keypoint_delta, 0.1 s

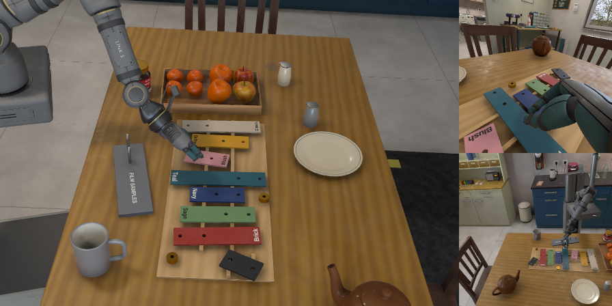R -29 932 1105, 56 79 25, 42 0 -91, 0, tips 13 33 105, 13 48 105, 5 37 63. Base. Camera 1027, 3 64 77, 100 -5 0

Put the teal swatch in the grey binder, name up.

R500500500498500504502500496t500492500i499506500m500500500 B500500500
